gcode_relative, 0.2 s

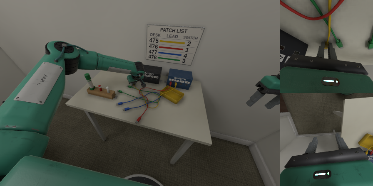R 500 -417 205, 0 0 -100, 0 100 0, 60. L 766 188 16, 38 28 -88, -59 81 -1, 12. Camera 136 14 531, 71 14 -69, 19 -98 0

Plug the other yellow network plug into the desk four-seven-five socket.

T2 G91 G1 X-0.3 Y-1.8 Z13.0 A0.1 B0.1 C-2.2 S0.2
